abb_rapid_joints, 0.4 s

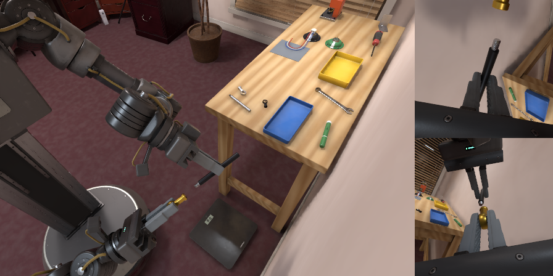R joints 64 0 -126 71 62 0 -145, 542 183 181, 34 88 34, 64 -48 60, 12. L joints 32 25 -25 128 0 -110 90, 578 299 227, 73 29 -62, -67 49 -55, 11. Torso joints 735. Camera 747 85 683, -40 46 -79, 79 61 -5
T_ROB_R: MoveAbsJ [64.5,0.3,-125.8,71.2,61.6,-0.1,-144.7], vmax, fine, tool0;
T_ROB_R: g_MoveTo 11.9;
T_ROB_L: MoveAbsJ [32.4,25.1,-24.6,128.1,-0.5,-110.1,90.2], vmax, fine, tool0;
T_ROB_L: g_MoveTo 11.3;
Set_torso [735.1];

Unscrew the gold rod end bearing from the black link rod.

T_ROB_R: MoveAbsJ [61.2,3.5,-118.7,74.1,56.1,4.5,-126.9], vmax, fine, tool0;
T_ROB_R: g_MoveTo 0.0;
T_ROB_L: MoveAbsJ [17.7,25.2,-7.2,131.5,12.9,-98.1,49.8], vmax, fine, tool0;
T_ROB_L: g_MoveTo 0.3;
